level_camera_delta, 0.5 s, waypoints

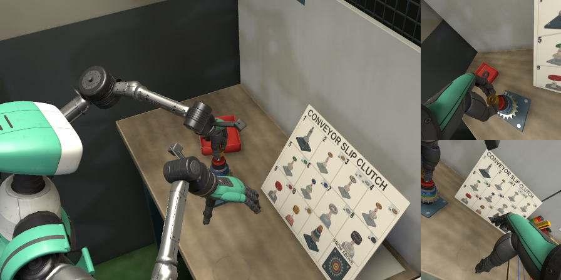R -14 924 855, 1 100 1, 91 -1 41, 96, tips 15 -12 123, 21 106 124, 4 106 125, -12 107 122, -28 103 103. L -38 956 1117, 0 100 0, -25 0 -97, 23, tips 15 -28 124, 23 -66 125, 6 -67 125, -10 -42 56, -22 -41 51. Base. Camera 1117, -4 63 77, 100 6 0

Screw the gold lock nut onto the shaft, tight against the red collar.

R500500500t499500500i500499500m500500500r500500500l500501499 L501513498500500500485t501488496i499505498m500506498r500500500l500500500 B500500500
